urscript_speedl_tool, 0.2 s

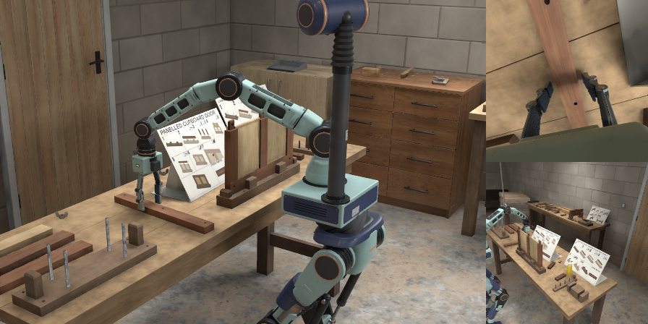R -339 867 2141, 1 100 0, 62 0 78, 72. Base. Camera 905, 0 32 95, 100 0 0

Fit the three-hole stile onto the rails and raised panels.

speedl(in_tool([-0.002, -0.001, 0.000, -0.03, 0.03, 0.00]), a=5)
rq_move(197)
set_base([0.000, 0.000, 0.00])
